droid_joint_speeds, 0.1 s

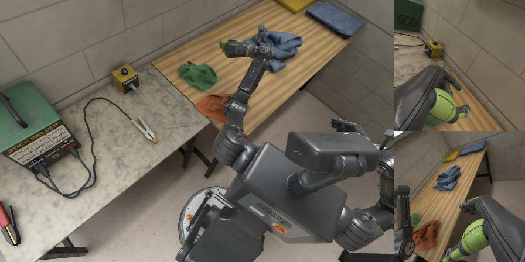R joints 56 40 -21 141 -108 89 -75, 362 -57 333, -3 85 -53, 99 -6 -15, 96, tips 15 -12 123, 21 106 124, 4 106 125, -13 107 122, -28 104 102. L joints 55 14 1 70 -61 -100 128, 578 537 253, 53 70 -47, 80 -60 0, 20, tips 15 -22 124, 15 -71 125, 6 -44 74, -10 -40 66, -21 -39 60. Torso joints 385. Base. Camera -324 215 1022, 45 17 -88, 57 -81 13

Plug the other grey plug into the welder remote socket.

[0.01, 0.00, -0.01, 0.00, 0.00, 0.00, 0.01, 0.00, 0.000, 0.000, 0.000, 0.000, 0.000, 0.000, 0.000, 0.000, 0.000, 0.000, 0.000, 0.000, 0.000, 0.000, 0.000, -0.23, 0.15, 0.19, 0.21, 0.08, -0.01, -0.08, 0.79, 0.000, 0.000, 0.000, 0.000, 0.000, 0.000, 0.000, 0.000, 0.000, 0.000, 0.000, 0.000, 0.000, 0.000, 0.000, 0.000, 0.000, 0.000, 0.00]
